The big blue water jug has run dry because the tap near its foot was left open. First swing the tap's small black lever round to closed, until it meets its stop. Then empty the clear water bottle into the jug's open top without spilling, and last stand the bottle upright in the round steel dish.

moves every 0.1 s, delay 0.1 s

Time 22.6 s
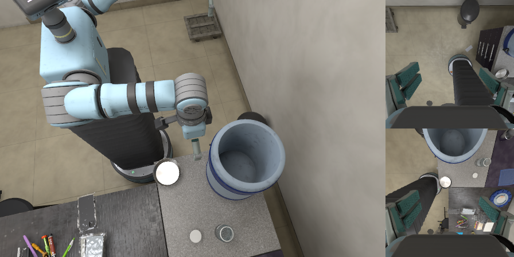C568 R495649305500600500521500402120e435597303 L512677469500600500521500402120e454630457

hold
R499501499
R498505495500500501500
R496513488499501502500
R493522479498502504500
R491531472498502505500
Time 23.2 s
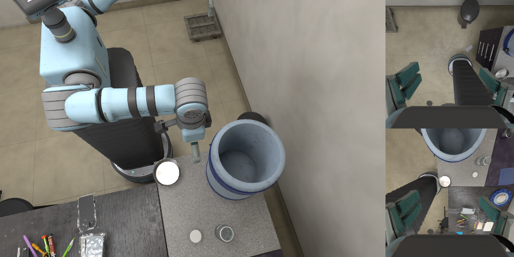C568 R494653301498600499520500402120e435600298 L512677469500600500521500402120e454631457

R488541468497501506500
R486549467496500507500
R485556468495499507500
R484564472495497506500
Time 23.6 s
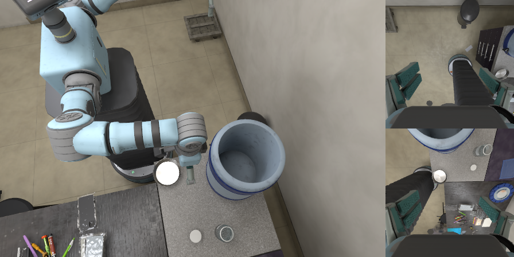C568 R488671288489599496519498402120e435614284 L512677469500600500521500402120e454631457

R485571478495496504500
R488575487496494501500
R492574499497493498500
R496572511498492494500
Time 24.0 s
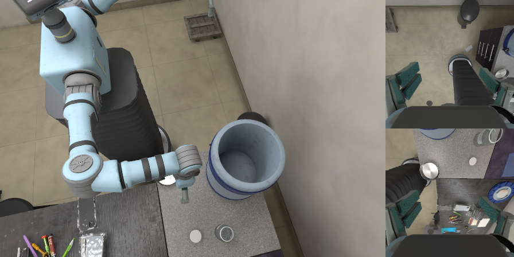C568 R483702280486599491526495404120e433639271 L512677469500600500521500402120e454631457

R501570524500492490500e489580489
R507562537502493486500e489582499
R512552547504496482500
R517540554506498480500
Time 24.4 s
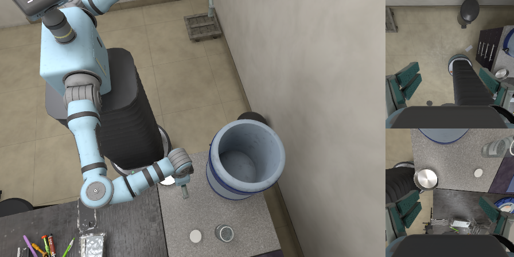C568 R484730291502600491535490407120e429673270 L512677469500600500521500402120e454631457

R518527557508500479500
R520516559509502478500
R518505554510504478500
R517496549510506479500
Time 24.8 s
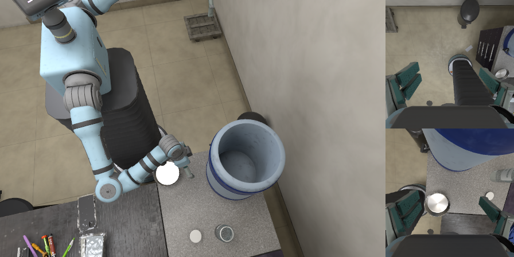C568 R492741314531595500530490405120e425700282 L512677469500600500521500402120e454631457

R514490542510507482500
R512487534510507484500
R508488525508506487500
R506490517506504491500
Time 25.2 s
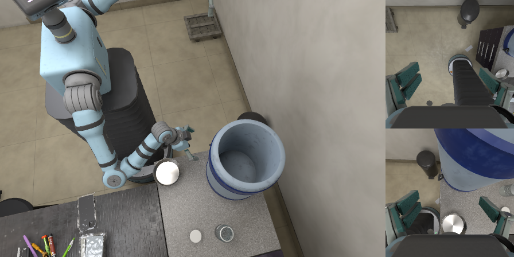C568 R498736330555583507518497402120e422713294 L512677469500600500521500402120e454631457

R504493510504503495500
R502496505502502497500
R500499501
hold
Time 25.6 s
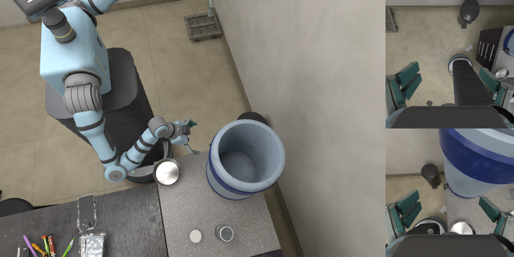C568 R499734334561579508514500401120e421716297 L512677469500600500521500402120e454631457

hold
hold
R500502500 L499502500
R500507500e499506499 L500507500e499504500
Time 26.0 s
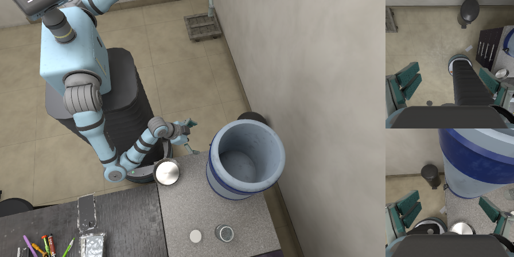C568 R499734334561579509514500401120e421716297 L512677469500600500521500402120e454630457

R500514500e500514499 L500514500e500514500
R500522501e499521500 L499522500e500520500
R500526501e498524501 L499526500e500522500
R500525500e498523500 L500525500e500524500
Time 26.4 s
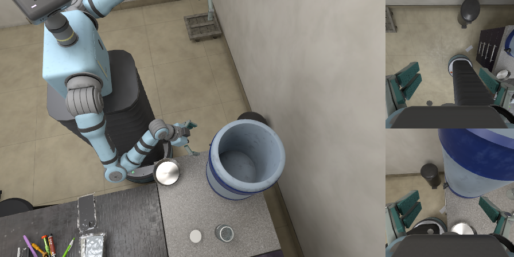C568 R499741334561579509514500401120e420723298 L512685469500600500521500402120e454638457

R500524500e500523499 L500524500e500524500
R500521500e501521499 L499521500e500522500
R499521500e501521499 L499521500e500522500
R499521500e501521499 L499521500e500522500
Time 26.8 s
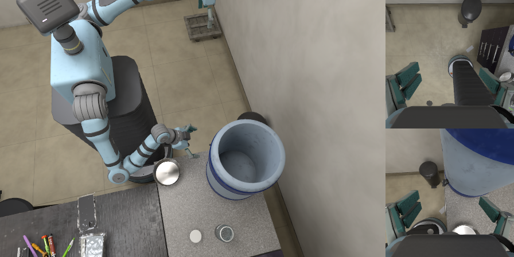C568 R499752334561579509514500401120e420734298 L512695469500600500521500402120e454648457

R500522500e500522500 L499522500e500522500
R500520500e502521499 L499520500e500521500
R500514500e505518497 L499514500e500520500
R500506500 L500507500e500512500
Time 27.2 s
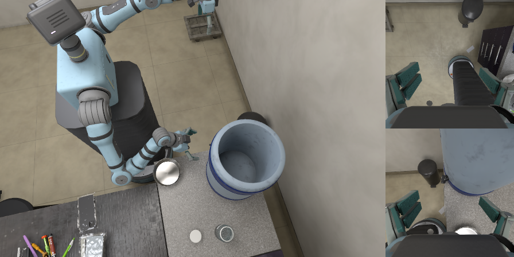C568 R499761334561579509514500401120e420743297 L512704469500600500521500402120e454657457

Le500504500
L500499500
hold
hold
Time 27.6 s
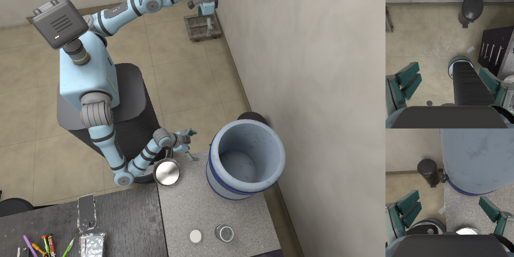C568 R499762334561579509514500401120e421743297 L512705469500600500521500402120e454658457

R507508503501503501460
R514516508501507501460
R520523514501510502460
R524527519500512504460
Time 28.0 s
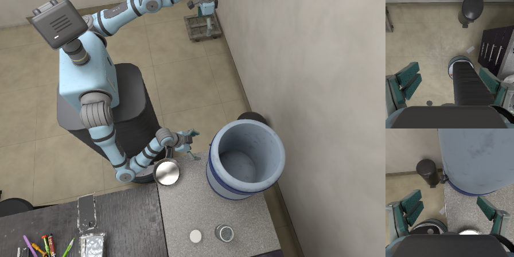C568 R503766336560580506507501400097e423750311 L512705469500600500521500402120e454658457

R525527523499513504460
R522524524499513504472
R517521519499509503500
R514517513499505501500
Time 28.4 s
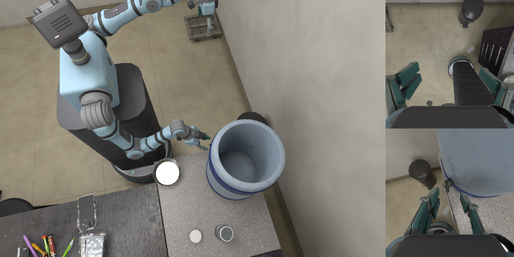C568 R514777345554584495489501401040e430754336 L512705469500600500521500402120e454658457

R510514505
R507512499500502500500
R505507500500508499500
R504502503500515499500
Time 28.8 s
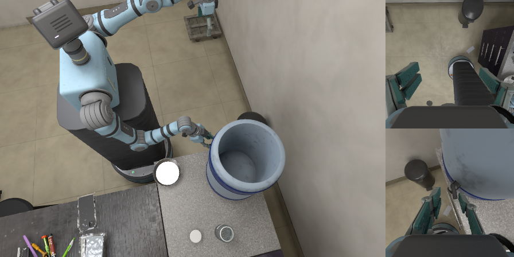C568 R518783347553584491484500401040e432753341 L512705469500600500521500402120e454658457

R503500506500518500500
R503500507500518500500
R503499507500517499500
R503499507500517499500
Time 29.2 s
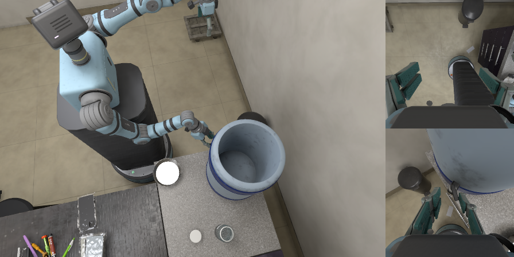C568 R519784349549584478460500408040e435751350 L512705469500600500521500402120e454658457

R503499506500517500500
R504500506500517500500
R504500505500516500500
R504499505500515499500
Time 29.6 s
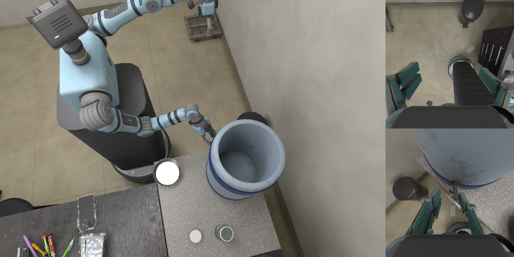C568 R521784351542584466438500422040e440747357 L512705469500600500521500402120e454658457

R504499504500514499500
R505499504500514500500
R505499503500513500500
R505499503500512500500
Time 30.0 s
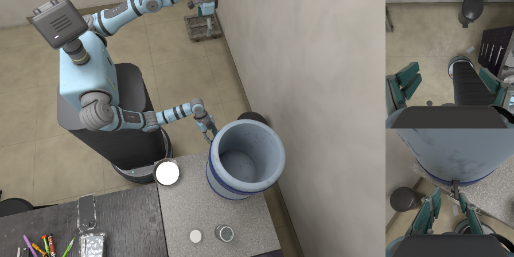C568 R523783353534584457422499437041e447742361 L512705469500600500521500402120e454658457

R504500503501511500500
R504499502501509499500
R503499501500508499500
R503499501500506500500
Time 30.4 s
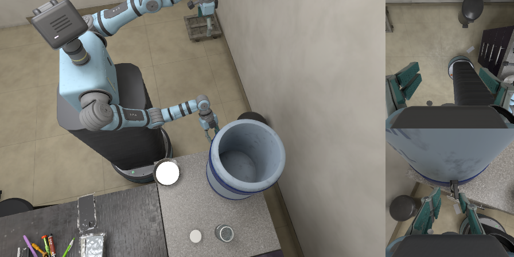C568 R524783353527584452413500450041e452738362 L512705469500600500521500402120e454658457

R502500502501503500500
hold
R501500501
hold
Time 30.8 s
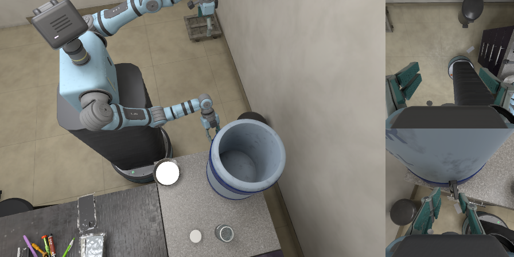C568 R525783353525584451411500454041e454737362 L512705469500600500521500402120e454658457

R500499502500500500504
R497492505
R492484506501499500540
R486482495504497503540
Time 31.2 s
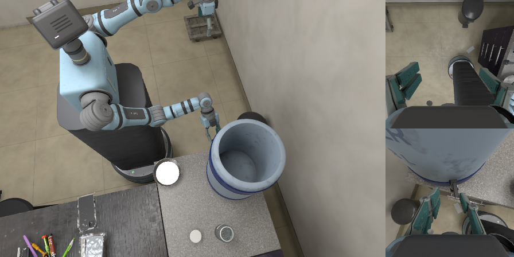C568 R524780355525584452411500454053e452738364 L512705469500600500521500402120e454658457

R482485481507495506540
R475492469507493506540
R469500464506492505532
R465506462503492502500
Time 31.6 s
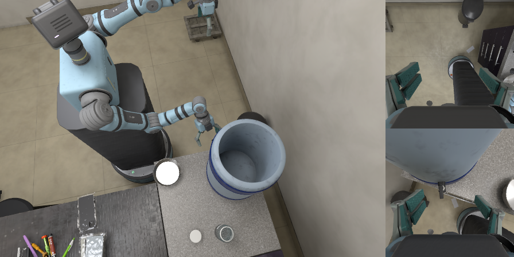C568 R513776345524590464416500446119e445746353 L512705469500600500521500402120e454659457

R464509462499493500500
R465510460496495498500
R469510458493496496500
R474510455490497494500
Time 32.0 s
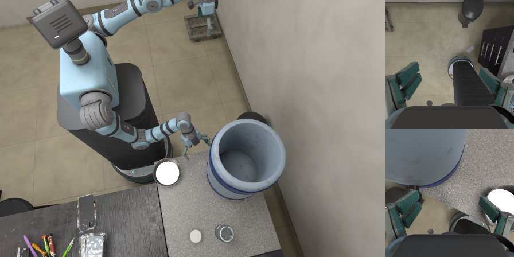C568 R499780328531588463421502438120e428754337 L512705469500600500521500402120e454659457

R479509452489498493500
R485506450488499493500
R491504448487499492500
R497503447486499491500 L500500500
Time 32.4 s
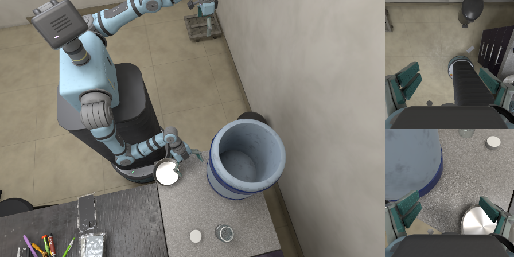C568 R492783307541576450423501436120e413754317 L512705469500600500521500402120e454658457

R502501447487498491500
R508498449488498491500
R513496451488498491500
R518495451488498491500
